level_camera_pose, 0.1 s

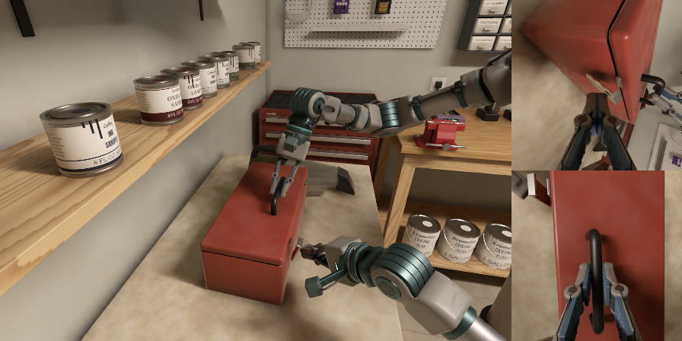R 50 391 623, -32 90 -30, -93 -24 27, 13. L 105 456 475, -48 50 72, -28 -87 41, 0. Camera 570, -1 48 88, 100 2 0
R512598406468590470407476527013 L526614369452550572472413541000

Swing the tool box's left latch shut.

R514601406471591471406478526000 L523613370452549572472413541000
